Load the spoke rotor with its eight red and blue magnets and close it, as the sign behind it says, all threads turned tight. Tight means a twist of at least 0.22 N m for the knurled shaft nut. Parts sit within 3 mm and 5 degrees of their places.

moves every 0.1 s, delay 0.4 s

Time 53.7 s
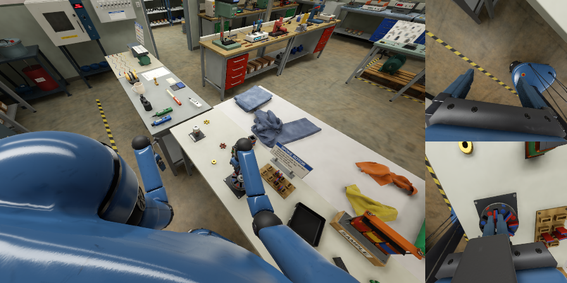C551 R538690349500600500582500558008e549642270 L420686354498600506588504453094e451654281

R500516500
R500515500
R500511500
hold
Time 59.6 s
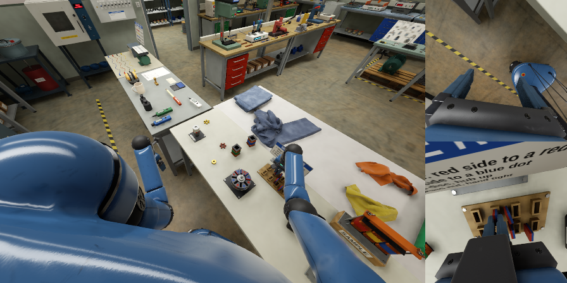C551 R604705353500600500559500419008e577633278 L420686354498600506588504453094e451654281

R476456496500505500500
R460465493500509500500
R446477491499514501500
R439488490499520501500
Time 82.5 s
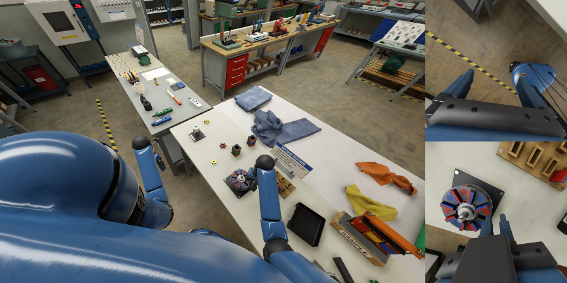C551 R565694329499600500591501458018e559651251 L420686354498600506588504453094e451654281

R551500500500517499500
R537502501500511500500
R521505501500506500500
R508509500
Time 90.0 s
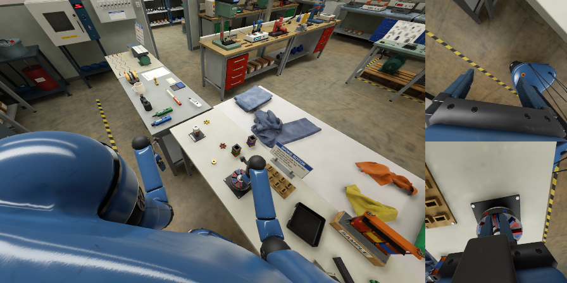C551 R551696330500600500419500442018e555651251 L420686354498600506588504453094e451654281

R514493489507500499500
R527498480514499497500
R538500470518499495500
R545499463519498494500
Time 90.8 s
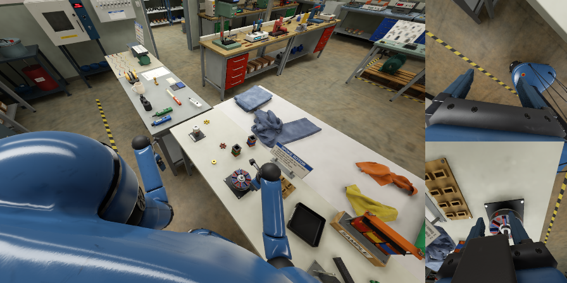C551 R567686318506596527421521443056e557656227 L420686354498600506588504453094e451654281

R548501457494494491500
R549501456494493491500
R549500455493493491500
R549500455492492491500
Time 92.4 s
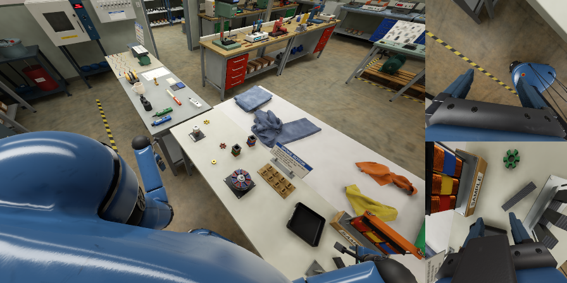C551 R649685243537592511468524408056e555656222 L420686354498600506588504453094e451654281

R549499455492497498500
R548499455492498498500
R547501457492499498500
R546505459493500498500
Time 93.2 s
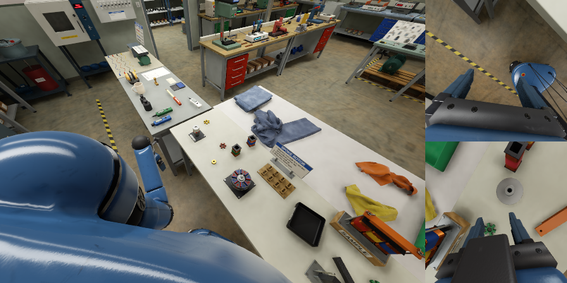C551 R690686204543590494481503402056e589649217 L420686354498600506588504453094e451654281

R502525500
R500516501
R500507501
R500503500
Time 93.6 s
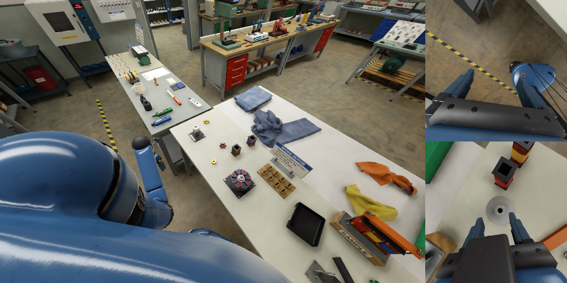C551 R699696195544590492481500402056e595646215 L420686354498600506588504453094e451654281

R500501500
hold
R500500500
hold
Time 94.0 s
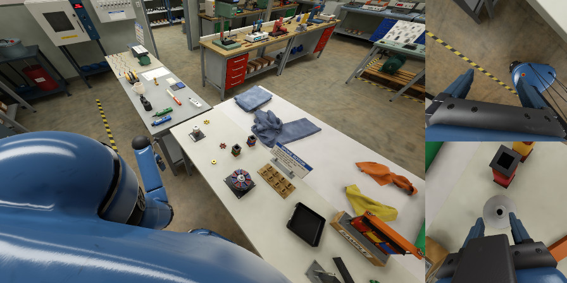C551 R700702195544589491481500402056e595646215 L420686354498600506588504453094e451654281

hold
R500500498
R500501496
R502505494500501501500
R505510494
R508516495
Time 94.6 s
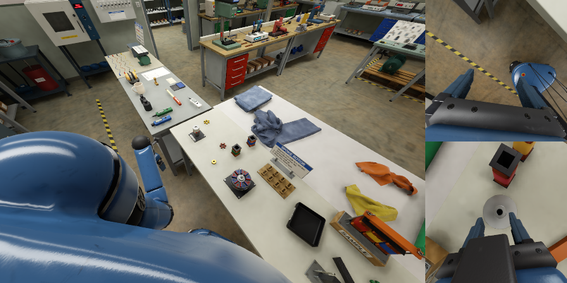C551 R700703195544589491481500402056e595646215 L420686354498600506588504453094e451654281

R510520497
R509517498
R506512499
R503506500
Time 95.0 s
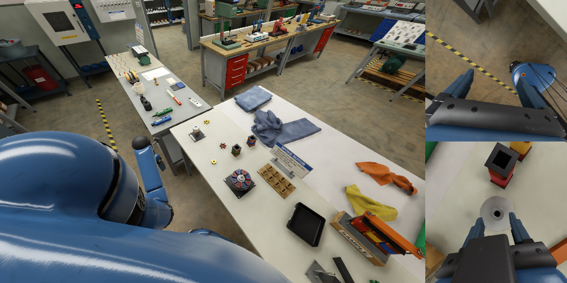C551 R701706193543590491480500402056e599645214 L420686354498600506588504453094e451654281

hold
hold
R500499500500500500460
R500500500500500500460
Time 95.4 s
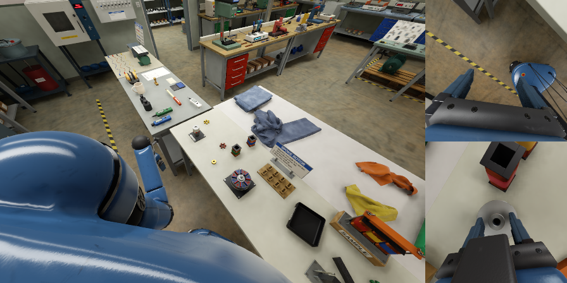C551 R704713192543590491480500402056e603642213 L420686354498600506588504453094e451654281

R500500500500500500460
hold
hold
R500499500500500500460
R500499500500500500490
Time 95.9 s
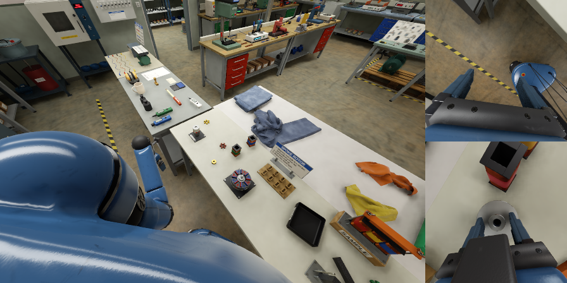C551 R705713192543590491480500402056e603642213 L420686354498600506588504453094e451654281

R500499500500500500490
R500499500500500499490
hold
hold
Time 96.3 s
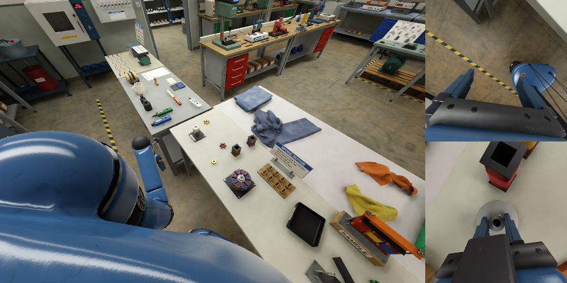C551 R705713192543590491480500402035e603642213 L420686354498600506588504453094e451654281

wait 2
R500495500
R499487500
R499473500
R496460502501500501500
R488453511
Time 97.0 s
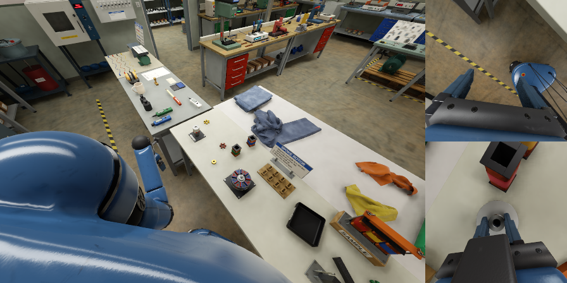C551 R705712192544589491480500402035e602642213 L420686354498600506588504453094e451654281

R478451521502499502500
R466451532502497503500
R457452540503496504500
R452456544503494505500
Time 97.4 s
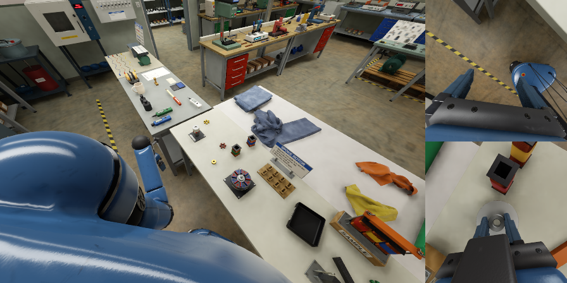C551 R702697194543590492480501402035e598645214 L420686354498600506588505453094e451654281

R452461544502492505500
R452474544501489505500
R452488545500487505500
R452496545500485504500
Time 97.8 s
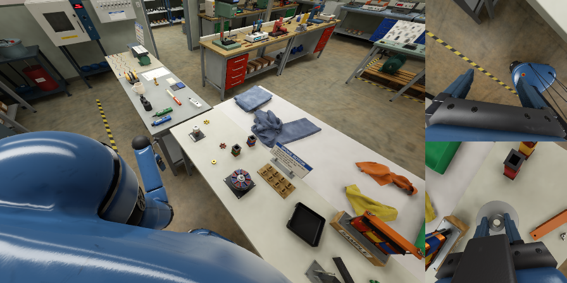C551 R685677210538592498486503401035e588650219 L420686354498600506588505453094e451654281

R452499545500483504500
R451500545499480503500
R451500545499478503500
R451499544499476502500
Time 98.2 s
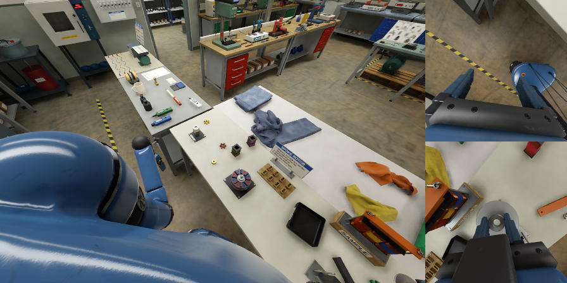C551 R664669230532595504505503400035e576653223 L420686354498600506588505453094e451654281

R451499544498474502500
R452500545498473501500
R452500545499472500500
R451499545500471500500
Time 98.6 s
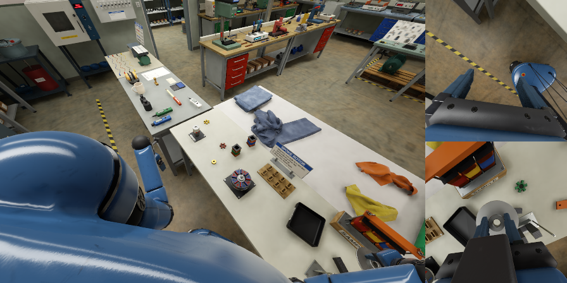C551 R640669252525596513541501409035e562655224 L420686354498600506588505453094e451654281

R451499544500472500500
R451500544500473499500
R451499545501473498500
R451499545502474499500
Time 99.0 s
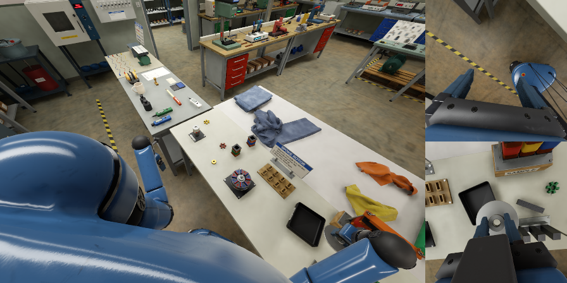C551 R622669269520596519571499429035e554656221 L420686354498600506588505453094e451654281

R451499545502476499500
R452499545503478499500
R452499545504480499500
R451499545504483499500
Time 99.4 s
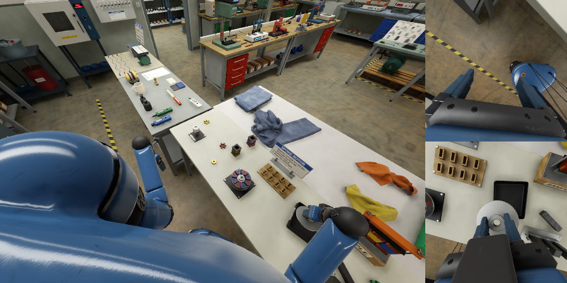C551 R601669288513596526592498462035e553655218 L420686354498600506588505453094e451654281

R451499545504485500500
R451499545505487501500
R451499545505490501500
R451503545505492502500
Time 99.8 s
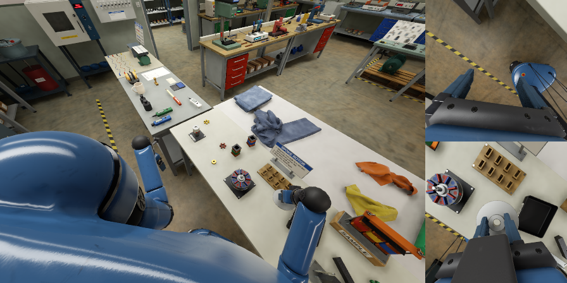C551 R580669308507594533599496490035e556656223 L420686354498600506588505453094e451654281

R452508543505494503500
R458517538505496503500
R467525530504498502500
R480526518503499501500
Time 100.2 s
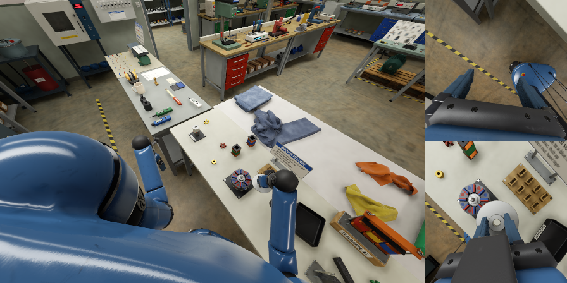C551 R557671330499592540600498507035e557655234 L420686354498600506588505453094e451654281

R491522508
R497514502
R500506500
hold
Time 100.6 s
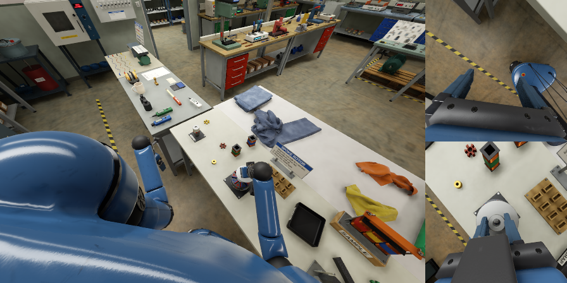C551 R545680340496590544600499510035e555654239 L420686354498600506588504453094e451654281

hold
hold
R499500500
R499501499
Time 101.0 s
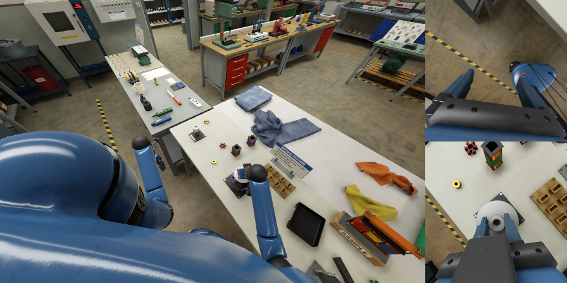C551 R544684341496589545600500510035e555654239 L420686354498600506588504453094e451654281

R500505499
R500509499
R500512499
R500513500
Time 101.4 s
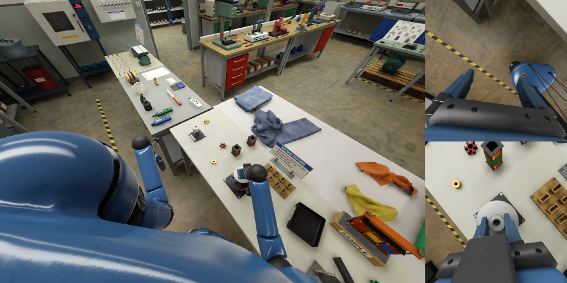C551 R544684341496589545600500510035e555654238 L420686354498600506588504453094e451654281

R500512499
R500511499
R500507500
hold
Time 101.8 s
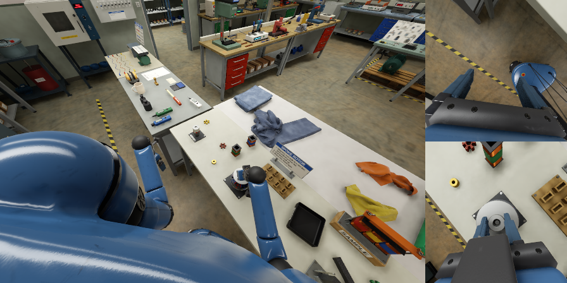C551 R544690341496589545600500510035e555654237 L420686354498600506588504453094e451654281

R499500500
hold
hold
R500501500500499501515
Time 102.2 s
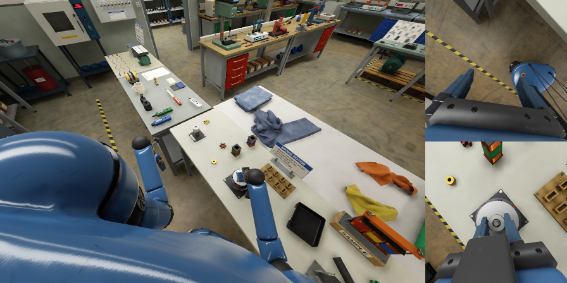C551 R544693341496589545600500510035e555655236 L420686354498600506588504453094e451654281

hold
R500501500499500500500
hold
hold
hold
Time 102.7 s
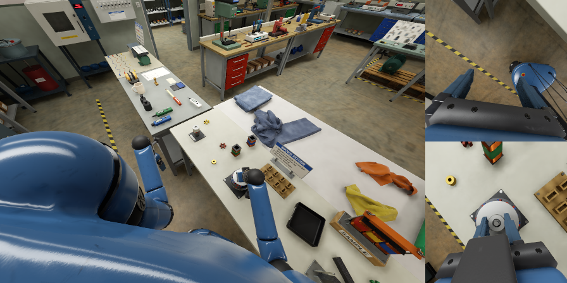C551 R544693341495589545599500511035e555655236 L420686354498600506588504453094e451654281

R500496500 L502499501501500500500
R500490499 L506499502502500501500
R504482498500501500500 L518499506506501502500
R512473497500502500500 L534499512513502503500
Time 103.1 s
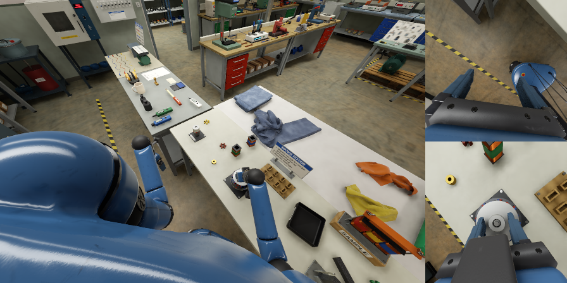C551 R544693341495590544599500510050e555654236 L420686354498600506588504453094e451654281

R526474493499504501500 L548499516517503503460
R543484488498507501500 L557498519518504502460
R556494485497512500500 L562498520515506499460
R562499484497517500500 L563499519510507497500
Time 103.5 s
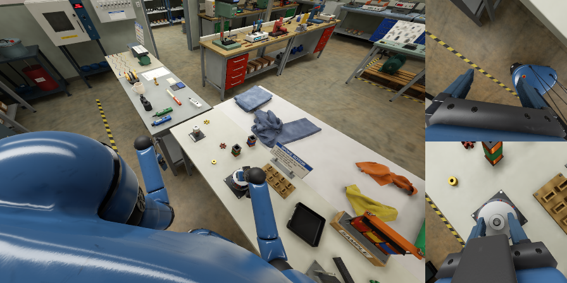C551 R547686340496590544600500509050e555654237 L429686357496599517587512452094e455655276

R563500483498520500500 L563499518505508495500
R564500483499522499500 L563500518502509495469
R564501484499522499500 L563501517497508496500
R565501483499521499500 L563502514490507498500
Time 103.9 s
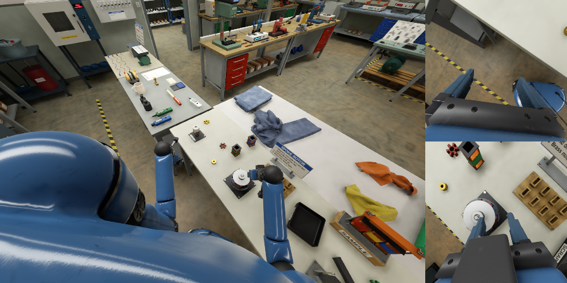C551 R565681335501591542600501495050e558655236 L451686365497593536584522450088e457656268

R562501484500518499500 L561507513483506501500
R556501486500513499500 L558516511478505504500
R543500489500508499500 L548524508479503504500
R526500493500504499500 L534531505485502504500
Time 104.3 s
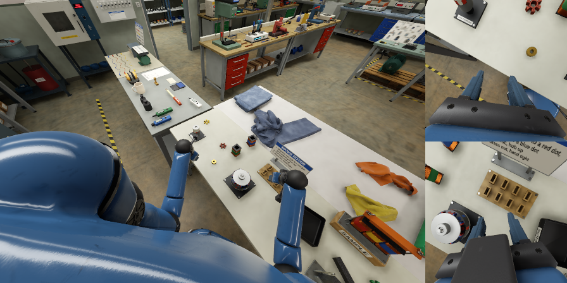C551 R594681328513592538593501464050e561655235 L479686372506594535579517440050e461655279

R511499497 L518532502491501503500
L506527500
L500519500
R499499499500501500500 L499511500500500499500
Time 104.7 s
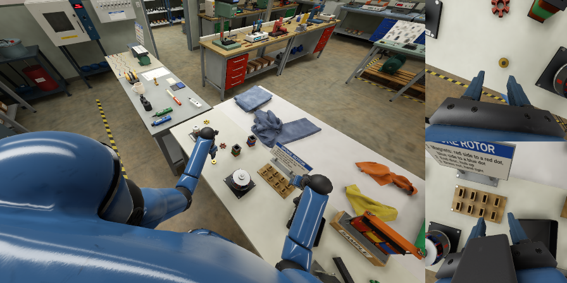C551 R615682321520591535586501449050e564654236 L501695376502600506574503433050e471648300

R500500500 L500504500
L500501500
hold
hold
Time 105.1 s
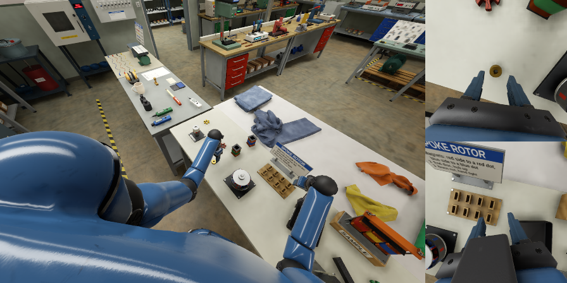C551 R617681321521591535586500448050e565654236 L505705376500600500574500433050e474646303

hold
hold
L500500500
hold
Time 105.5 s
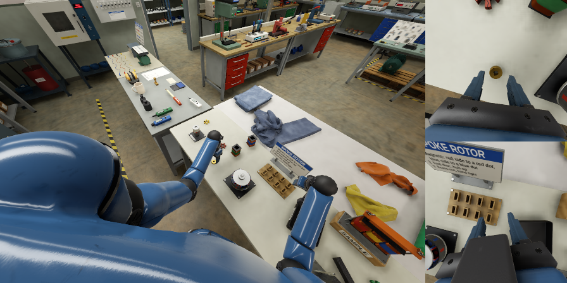C551 R617682321521591535585500448050e565654236 L505706376500600500574500433050e473646303

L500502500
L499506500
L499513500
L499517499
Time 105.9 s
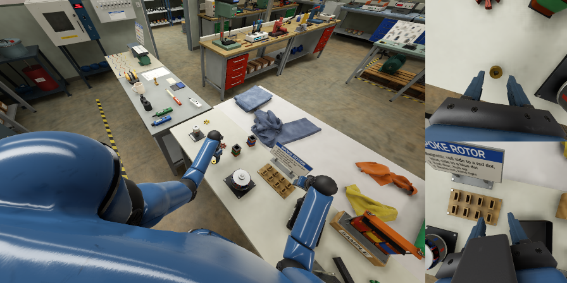C551 R617682321521591535585500448050e565654237 L505706376500600500574500433050e473646303

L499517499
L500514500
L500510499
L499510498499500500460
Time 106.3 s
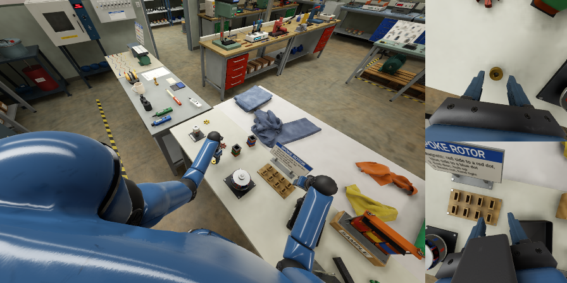C551 R617682321521591535585500448050e565654236 L504710376500600500574500433050e473646303

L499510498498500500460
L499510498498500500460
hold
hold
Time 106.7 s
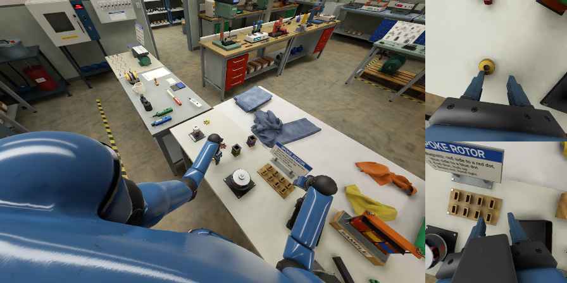C551 R617682322521591535585501448050e565654238 L505713378500600502574501433050e474646304

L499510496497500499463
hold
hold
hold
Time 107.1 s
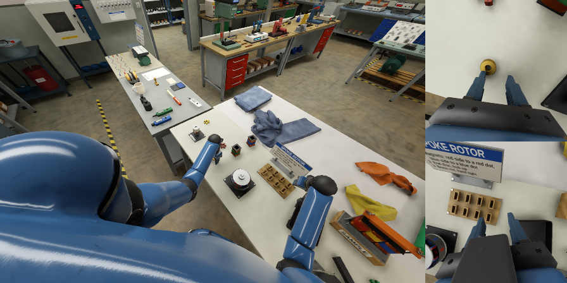C551 R617682322521591535585500448050e565654237 L505713378499600503574503433030e473646304

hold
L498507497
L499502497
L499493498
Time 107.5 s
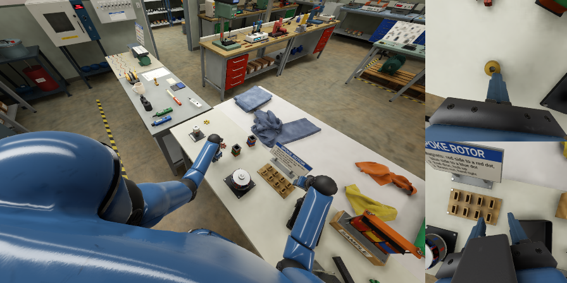C551 R617682322521591535585500448050e565654237 L505713378501600503574501433000e473646304

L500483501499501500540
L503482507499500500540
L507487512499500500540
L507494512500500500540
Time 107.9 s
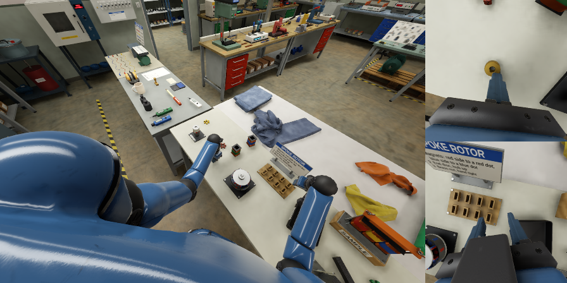C551 R617682321521591535585500448050e565654237 L505712376500600501574501433000e473647303

L505498509500500500540
L502500505500500500531
hold
L500500500
